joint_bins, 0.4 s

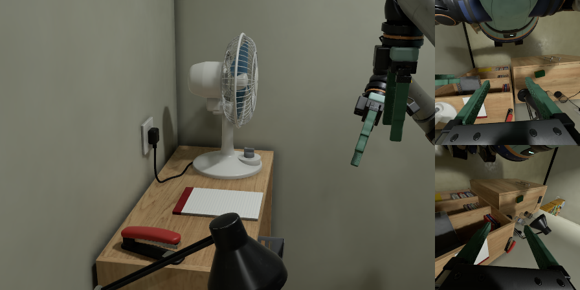R joints 13 91 32 121 -45 87 -127, 308 -254 179, 29 63 -72, 1 75 66, 75. L joints 155 -2 -99 56 -27 115 -113, 283 -25 318, 0 0 -100, 0 100 0, 80. Torso joints 367. Camera 438 843 577, 16 -93 -34, -99 -17 0

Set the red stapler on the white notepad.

119 67 87 120 107 78 99 229 128 128 128 128 128 128 128 255 128
